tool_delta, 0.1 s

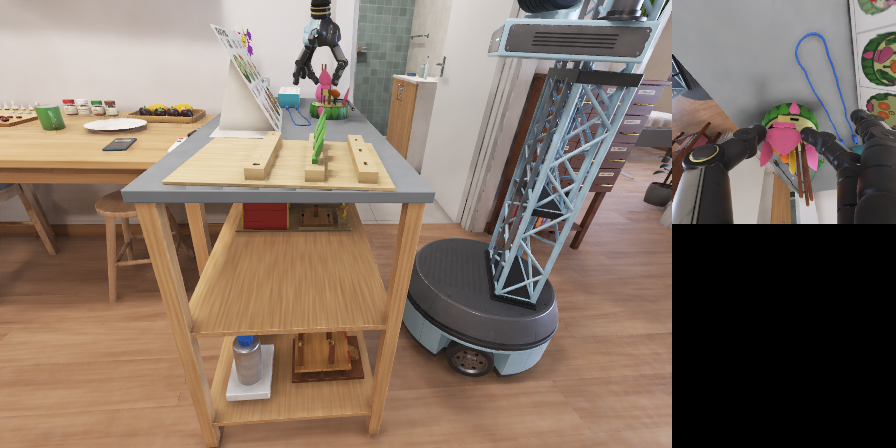R -33 81 1156, 9 96 26, -94 0 34, 44, tips 0 -35 175, 30 95 176, 0 32 178, -30 95 176. Base. Camera 1072, 2 48 87, 100 -5 0

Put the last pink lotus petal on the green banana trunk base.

R473519518501500506485t500511497i500499500m500483495r500501500 B500500500
